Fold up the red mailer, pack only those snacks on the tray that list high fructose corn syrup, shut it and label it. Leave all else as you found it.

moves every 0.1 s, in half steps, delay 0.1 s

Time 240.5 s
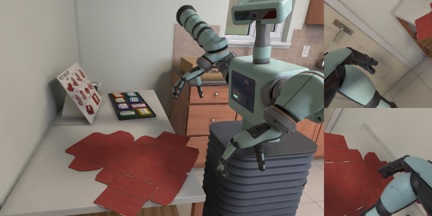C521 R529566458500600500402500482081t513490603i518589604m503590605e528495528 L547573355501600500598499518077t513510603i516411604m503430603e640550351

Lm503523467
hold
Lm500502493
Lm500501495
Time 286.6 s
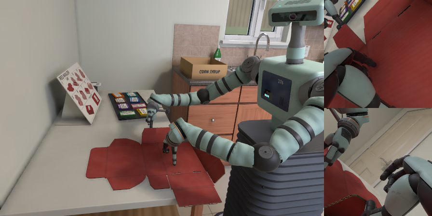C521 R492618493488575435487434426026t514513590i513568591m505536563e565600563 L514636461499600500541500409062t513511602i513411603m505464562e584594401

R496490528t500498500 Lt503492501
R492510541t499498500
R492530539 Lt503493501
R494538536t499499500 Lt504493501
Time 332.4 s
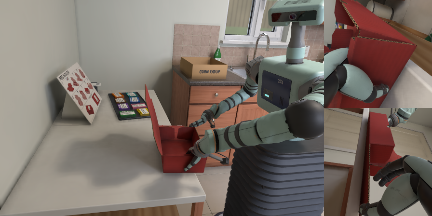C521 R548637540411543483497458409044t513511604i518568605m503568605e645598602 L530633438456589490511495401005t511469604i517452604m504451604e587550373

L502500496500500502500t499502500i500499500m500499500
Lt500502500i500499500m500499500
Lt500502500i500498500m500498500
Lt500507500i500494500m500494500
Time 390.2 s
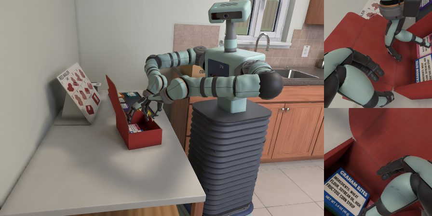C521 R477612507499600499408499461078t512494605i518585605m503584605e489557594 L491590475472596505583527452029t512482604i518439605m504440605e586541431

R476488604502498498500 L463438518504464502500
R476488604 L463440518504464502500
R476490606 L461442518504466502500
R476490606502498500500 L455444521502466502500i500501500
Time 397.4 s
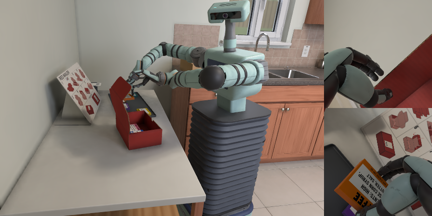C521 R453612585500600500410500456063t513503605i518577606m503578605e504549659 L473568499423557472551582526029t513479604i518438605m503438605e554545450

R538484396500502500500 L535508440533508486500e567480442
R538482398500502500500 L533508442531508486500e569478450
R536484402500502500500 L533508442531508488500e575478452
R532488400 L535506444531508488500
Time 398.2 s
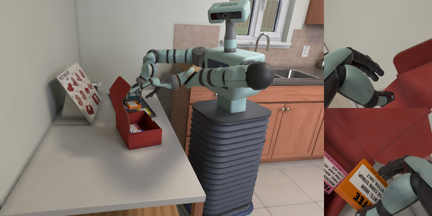C521 R467609539500600500409500459063t513503605i518577606m503578605e488558620 L488573475435575515570550551030t513482604i517439605m503439605e589537431

R514506403 L531506448531508488500e568480490
R511502441 L520502469518506493500
L508498494506502498500
R498498506498500500500
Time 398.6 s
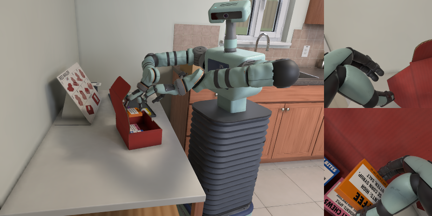C521 R469610521500600501408500461063t513503605i518577606m503578605e488560606 L493575466442575531575536555030t513482604i517439605m503439605e599534429

R498498506
hold
hold
R502496502
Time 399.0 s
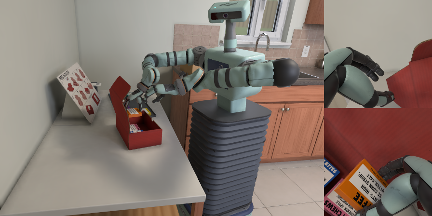C521 R469611522500600500408500461063t513503605i518577606m503578605e488560606 L493575466442575531575535556030t513482604i517439605m503439605e599534429

R500496504
L502496504
R500498504
hold
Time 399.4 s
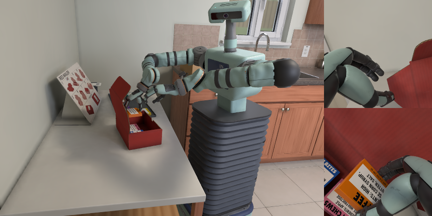C521 R469611522500600500408500461063t513503605i518577606m503578605e488560607 L493575466442575531575535556030t513482604i517439605m503439605e599534429

hold
R502532502
R502568502
R500572502
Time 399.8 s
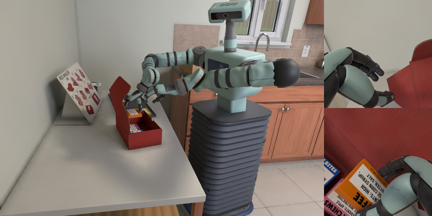C521 R469616522500600500408500461063t513502605i518577606m503578605e489565606 L493575466442575531575535556030t513482604i517439605m503439605e599534429

R502562502
R502550504
R502540504t501513500i499491501m500496500
R502522504t500504500i500497500m500499500
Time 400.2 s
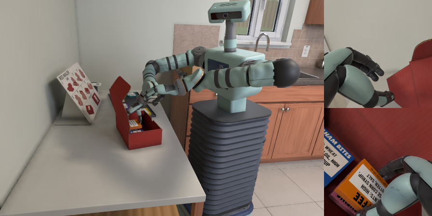C521 R469630522500600500408500461063t513502605i518577606m503578605e491572606 L493575466442575531575535556030t513482604i517439605m503439605e599534429

R502504502t500499500i500501500m500501500
Rt500499500i500501500m500501500
Rt500499500i500502500m500502500
Rt500499500m500502500
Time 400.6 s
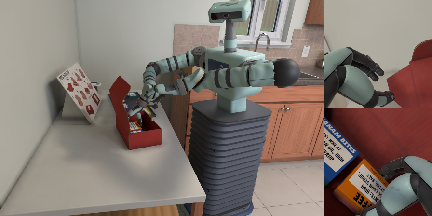C521 R469632522500600500408500461067t513500605i518579606m503580605e491573606 L493575466442575531575535556030t513482604i517439605m503439605e599534429

hold
hold
R502488502t500501500i500498500m500497500
R502450502t500503500i500496500m500495500e492468500
R500410504t500506500i500494500m500493500
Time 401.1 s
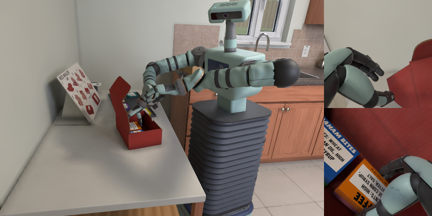C521 R469630522500600500408500461067t513500605i518579606m503580605e490570606 L493575466442575531575535556030t513482604i517439605m503439605e599534429

R493396518494502498500t500498500i500489500m500489500
R488400537486504495500i500489500m500488500
R479416559475506491500i500489500m500488500
R472434576467506488500t500503500i500500499m500500499
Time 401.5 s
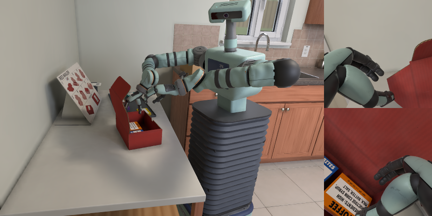C521 R467609527502600492407499463055t512499605i518567606m503567606e488560618 L493575466442575531575535556030t513482604i517439605m503439605e599534429

R469442582465506488500t501513500i500497499m500500499
R469444580465508488500t500502500i500496500m500496500 L498498500502500498500
R468446578465508488500t500504499m500496500 L483506485512504495500
R464450572465506488500t500506499m500496500 L468516470521506491500
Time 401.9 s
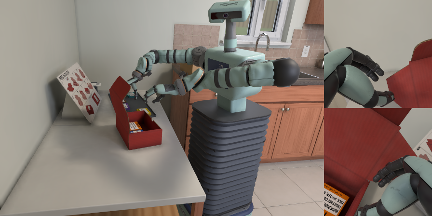C521 R460596543509594466405498468045t513505605i518563605m503563605e494556642 L492575466443575533576533556030t513482604i517439605m503439605e598534429

R455456557465506488500t500509499 L462520462527506488500
R444464541465506490500t500504500i500498500m500499500 L460520462527506488500
R433472524465508490500t500507500i500494499m500497500 L460522464527508488500
R424482506465508490500t500502500i500499500m500499500 L458524470527508488500t500499500i500501500m500502500
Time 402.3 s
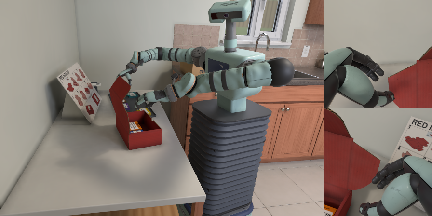C521 R449587554515580442404498473036t513512604i518560605m503561605e499555652 L484581459452571551581514556030t513482604i517439605m503439605e591532431

R429498484469506490500t500505500 L455528481524504493500t500495500i500502500m500501500
R442512473473506492500i500501500m500499500 L457526490518502495500t500499500i500501500m500501500e399444562
R469510480484504497500t500509499i500495499m500497500e486522471 L476516495t500501500e438474542
Rt500501500i500501500m500501500 L496504500502500498500e477494515
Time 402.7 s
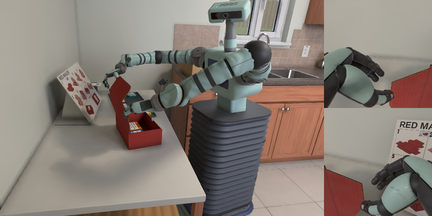C521 R435587550518565426403501477029t513517604i518559605m503559605e496562646 L474587455458564564584501554026t513479604i517440605m503440605e574520441

Rt499500500m500501500 Le494502502
R508496498t500498500
hold
hold
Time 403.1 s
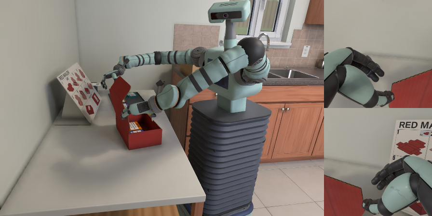C521 R435587549517564425403500478028t513519604i518560605m503560605e496561646 L474587455458564564584500554028t513481604i517440605m503440605e574520441

hold
R502498500 L502500502
L502500504
hold
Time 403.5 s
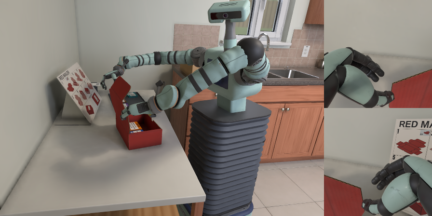C521 R434588549517564425403500478028t513519604i518560605m503560605e496561645 L474587455458564564584500554028t513481604i517440605m503440605e574521441

R502498500
hold
hold
R511508485 L499510516
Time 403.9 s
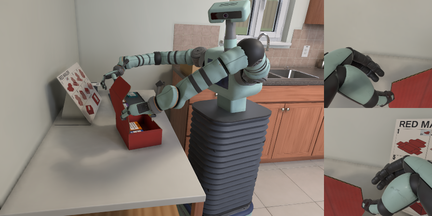C521 R434588549517564425403500478028t513519604i518560605m503560605e496561645 L474588455458564564584500554028t513481604i517440605m503440605e574521441

R520522471 L496524530
R522526465 L494530534
R520524465 L496526530
R515514477 L501512516
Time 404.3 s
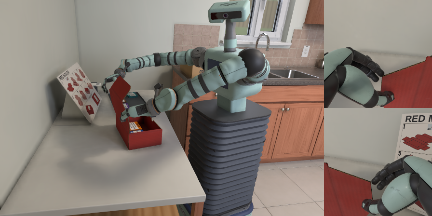C521 R438593543517564425403500478028t513519604i518560605m503560605e495565642 L472593462459564564584500554028t513481604i517440605m503440605e576536435

hold
hold
Rt500502500i500498500m500498500 Lt500497500i500502500m500502500
Rt500504500i500495500m500496500 Lt500495500i500504500m500505500
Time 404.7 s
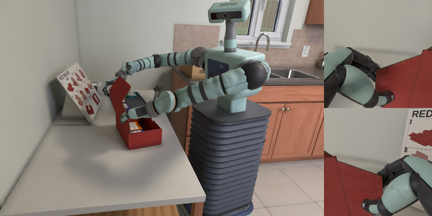C521 R439594541517564425403500478028t513519604i518560605m503560605e495565641 L472594462458564564584500554028t513481604i517440605m503440605e577538435

Rm500496500 Li500504500
Rt500504500i500495500m500496500 Lt500496500i500504500m500505500
Ri500495500m500496500 Lt500496500i500504500m500505500
Rt500503500i500495500m500496500 Lt500496500i500504500m500505500
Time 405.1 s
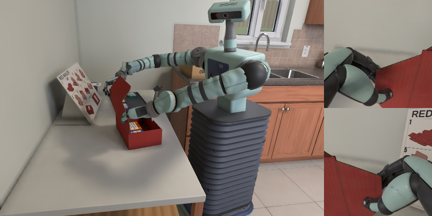C521 R439594541517564425403500478019t513523604i518554605m503555605e495565641 L472594462458564564584500554018t513476604i517445605m503446605e577538435

Rt500503500i500495500m500496500 Lt500496500i500505500m500505500
Rt500503500i500495500m500495500 Lt500496500i500505500m500505500
Rt500503500i500500499m500495500 Lt500496500i500505500m500505500
Rt500503500i500501499m500495500 Lt500496500i500505500m500505500
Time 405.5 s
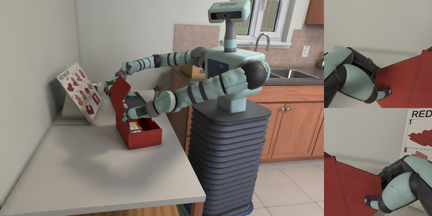C521 R439594541517564425403500478010t513526604i518549606m504549605e495565641 L472594462458564564584500554007t513471604i517451605m503452605e577538435

Rt500503500i500502500m500495500 Lt500496500i500505500m500505500
Rt499504501m500501500 Lt499495500i500505500m500504500
Ri500501501m500502500 Lt500497499i500502499m500501499
Rt500505500i500501500 Lt501490496i500506497m501503498
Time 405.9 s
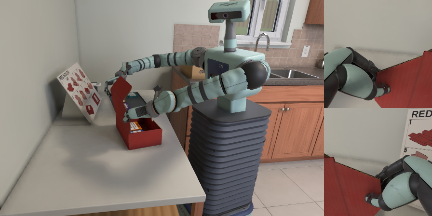C521 R439594541517564425403500478006t513530605i518551605m503547605e495565641 L472594462458564564584500554000t513469605i518455606m503456606e577538435

Rt500507500 Lt502483492i499510495m501506496
Rt501506498i500496499m500497499 Lt502482492i499510495
Rt500503500i500497500m500497500 Li499511495m500507497
Rt500501499i500496500m500499499
